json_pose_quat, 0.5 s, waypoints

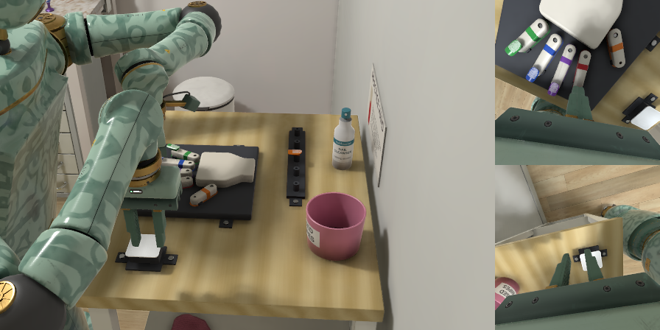R 424 -198 100, 0 1 -100, -100 0 0, 27. L 383 34 51, 1 0 -100, 30 -95 0, 0. Base. Camera 639 -901 725, -7 82 -57, 100 7 -2
{"right": {"position": [0.424, -0.198, 0.100], "rotation": [0.005, -0.706, 0.708, 0.002], "gripper": 0.027}, "left": {"position": [0.383, 0.034, 0.051], "rotation": [0.002, -0.988, -0.153, -0.003], "gripper": 0.000}, "base": [0.000, 0.000, 0.000]}

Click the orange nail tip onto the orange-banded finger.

{"right": {"position": [0.424, -0.198, 0.101], "rotation": [0.005, -0.706, 0.708, 0.001]}, "left": {"position": [0.472, 0.072, 0.068], "rotation": [0.001, -0.994, -0.105, -0.002]}}
